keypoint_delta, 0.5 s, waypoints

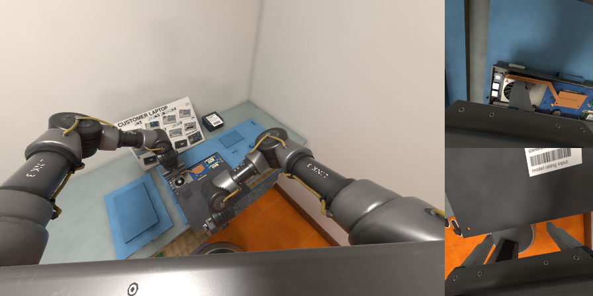R -21 717 162, -8 99 11, 81 0 58, 110. L -242 721 374, 0 100 0, 82 0 58, 0. Base. Camera 1592, 0 78 63, 100 0 0

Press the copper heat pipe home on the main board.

R498500500497500497504500502 L497500503504501502496501497 B500500500
